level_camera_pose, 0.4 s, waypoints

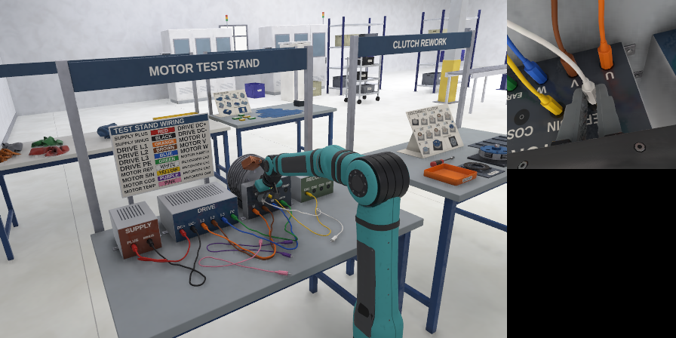R 5 630 1388, -28 83 48, -86 0 -51, 12. Base. Camera 735, -2 33 94, 100 5 0
R501657597472583548414500449012 B500500500

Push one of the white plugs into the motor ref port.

R500657600473583548414500450008
